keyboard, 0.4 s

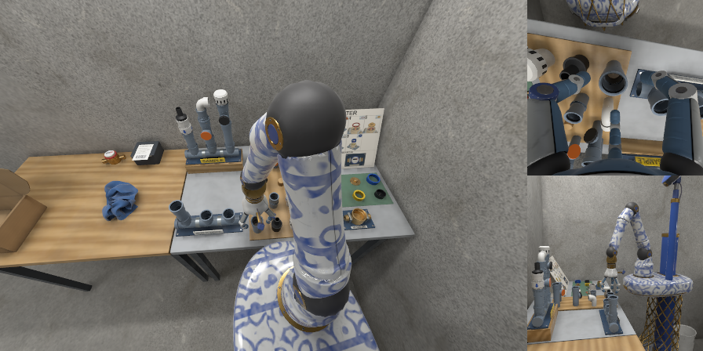R -29 686 341, 0 100 0, -96 0 29, 80, tips 0 -48 146, 42 24 147, -42 24 147. Base. Camera 796, 0 78 62, 100 0 0

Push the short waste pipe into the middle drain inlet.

> d3 f27 x24 thumb 0 14 0 index -10 -6 1 middle 10 -6 0
